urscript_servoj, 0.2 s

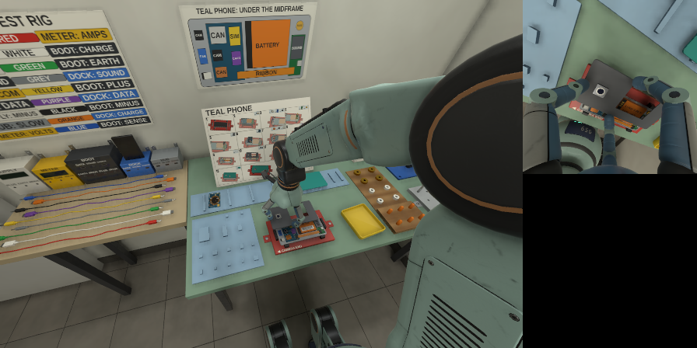R joints -5 6 119 -1 43 97, 377 37 861, 0 0 -100, -1 -100 0, 73, tips 0 -42 146, 41 22 147, -41 22 147. Torso joints 145. Base. Head -14 46. Camera 62 190 1396, 68 -17 -72, -25 -97 0
servoj([-0.0951, 0.1048, 2.0741, -0.0216, 0.7585, 1.6878])
rq_move(123)
set_thumb([0.000, -0.042, 0.146])
set_index([0.041, 0.022, 0.147])
set_middle([-0.041, 0.022, 0.147])
set_torso([0.145])
set_base([0.000, 0.000, 0.0000])
set_head([-0.2479, 0.7979])

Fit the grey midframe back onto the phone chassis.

servoj([-0.0678, 0.0423, 2.1811, -0.0177, 0.7209, 1.6591])
rq_move(150)
set_thumb([0.000, -0.031, 0.144])
set_index([0.019, 0.015, 0.142])
set_middle([-0.019, 0.013, 0.142])
